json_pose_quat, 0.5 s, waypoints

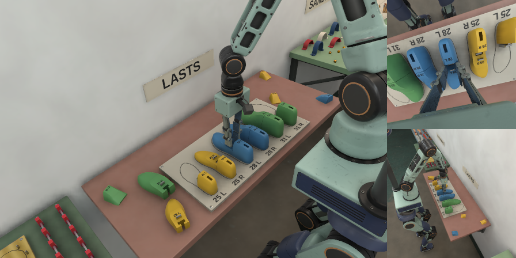R 370 75 72, 0 0 -100, 1 100 1, 26. Base. Camera -107 616 724, 60 -48 -64, -68 -73 -10
{"arm": {"position": [0.370, 0.075, 0.072], "rotation": [0.001, 0.007, 1.000, 0.002], "gripper": 0.026}, "base": [0.000, 0.000, 0.000]}

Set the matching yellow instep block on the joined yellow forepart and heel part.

{"arm": {"position": [0.388, -0.004, 0.111], "rotation": [0.003, 0.055, 0.998, 0.002], "gripper": 0.049}}
